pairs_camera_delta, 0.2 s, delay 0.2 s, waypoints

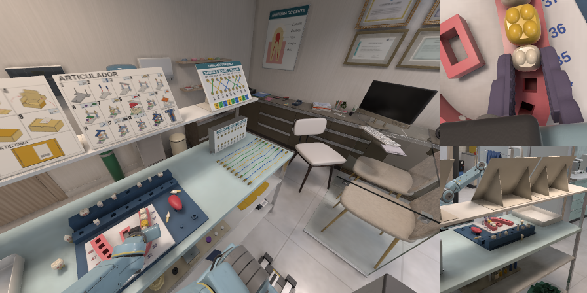R -322 351 601, -31 17 94, 90 -25 34, 22. Base. Camera 697, 0 -83 -56

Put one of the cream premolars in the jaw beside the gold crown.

position x=+0 y=+5 z=+3 rotation rx=-0.3 ry=+0.1 rz=+0.7 grip=-22 | base forward=+0 left=+1 turn_left=+0.0
